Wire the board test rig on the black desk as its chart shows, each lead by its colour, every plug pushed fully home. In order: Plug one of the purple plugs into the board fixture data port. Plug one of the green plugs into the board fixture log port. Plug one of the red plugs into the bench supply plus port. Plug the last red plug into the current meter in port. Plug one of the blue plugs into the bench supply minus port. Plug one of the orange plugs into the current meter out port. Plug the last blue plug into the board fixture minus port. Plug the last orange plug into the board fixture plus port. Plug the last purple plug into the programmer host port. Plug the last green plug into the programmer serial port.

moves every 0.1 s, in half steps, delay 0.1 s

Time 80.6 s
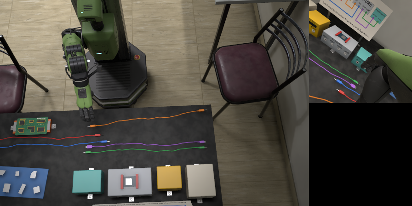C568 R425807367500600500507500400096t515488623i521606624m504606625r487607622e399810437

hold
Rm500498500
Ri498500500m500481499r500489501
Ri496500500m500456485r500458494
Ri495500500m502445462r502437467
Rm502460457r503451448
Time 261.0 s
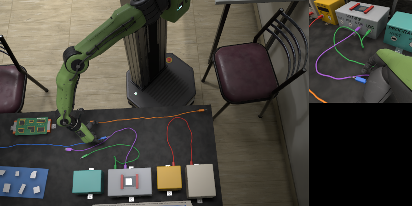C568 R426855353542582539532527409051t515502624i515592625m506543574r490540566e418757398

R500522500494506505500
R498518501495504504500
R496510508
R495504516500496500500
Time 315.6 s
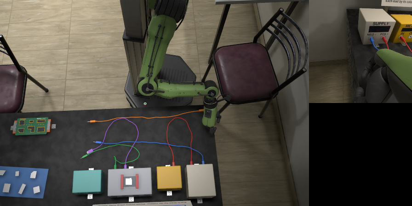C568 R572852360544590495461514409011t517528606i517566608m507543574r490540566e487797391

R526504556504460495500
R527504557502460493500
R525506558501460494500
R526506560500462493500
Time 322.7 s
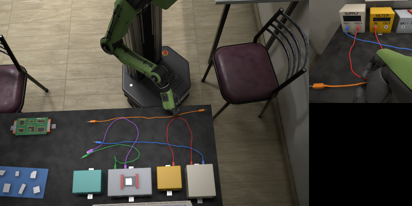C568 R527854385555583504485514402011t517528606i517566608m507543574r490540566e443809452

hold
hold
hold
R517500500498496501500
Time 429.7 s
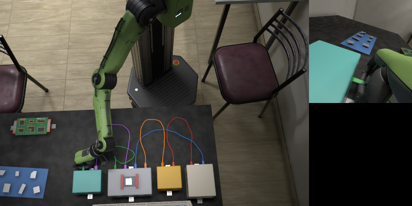C568 R409860308485593466401484500000t516537605i519555608m506545562r490543555e440794394

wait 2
R505496486
hold
Rt505514493i503485490
R502498493t502505498i501494497
R502498499498500501500t500499500i500501500
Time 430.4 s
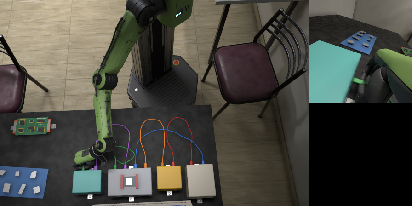C568 R409860308485593466401485501000t515537605i519555608m506545562r490543555e441794394

Rt500498500i500502500
R499498498t500497500i500502500
R496488505501502504500t500496500i500503499
R495476516500504507500t500489501i498513499m500499505r500498505
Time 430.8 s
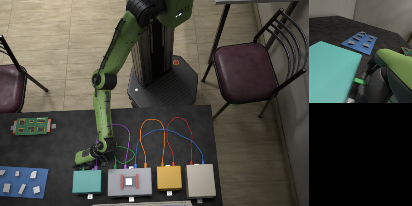C568 R409860308485593465401484501002t515535605i518559608m506545562r490543555e440794394

R491464529497504512500t499481505i497520500m500499506r500498507
R491456539495506516500t499483511i497521510m500500507r500498508
R492454550493506518500t500485510m500500506r500499505
R496454560491506519500t499491507i500506507m500500505r500500504
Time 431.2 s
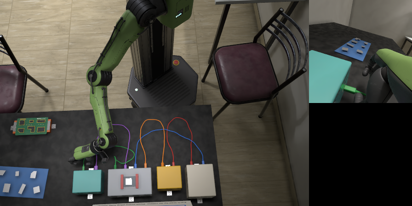C568 R407853313476590464403476505029t514517611i516578611m506544568r490541562e433792399

R501458569490504520500t498495503i500503503m500500504r500500502
R503460575490502520500t499498501m500500502
R503464579491498519500t502500500
R503466579491494519500t502500500
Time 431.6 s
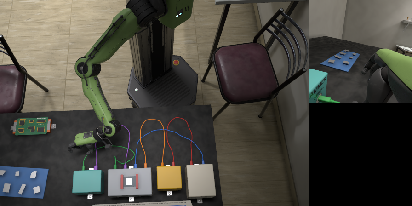C568 R406844326462583459408463509042t513508618i515586619m506544574r490540566e422785406

R503468572495494516500
R503472562496494515500
R501478546497496512500
R500484530
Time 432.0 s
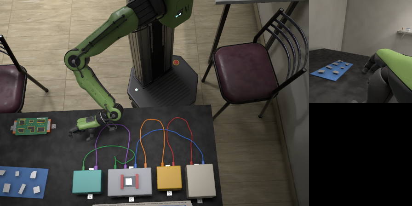C568 R407837341455575453413452507042t515508618i515586619m506544574r490540566e413773410

R498492514498502504500
hold
R500500500
hold
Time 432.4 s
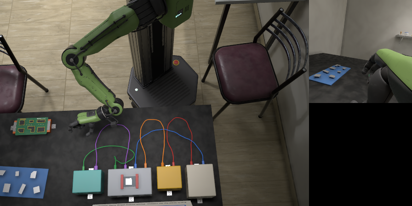C568 R406835345452573451414449508042t515508618i515586619m506544574r490540566e412770410

hold
hold
hold
hold
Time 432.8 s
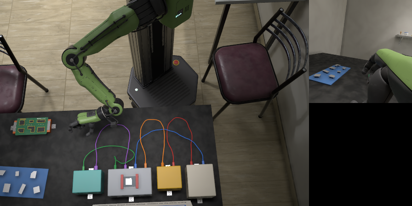C568 R407835345452573451414449508042t515508618i515586619m506544574r490540566e412771410

hold
hold
hold
hold
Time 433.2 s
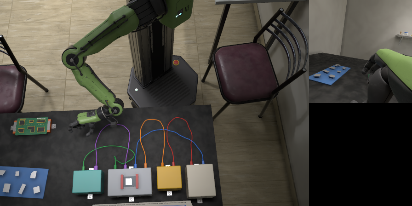C568 R407835345452573451414449508042t515508618i515586619m506544574r490540566e412771410

done
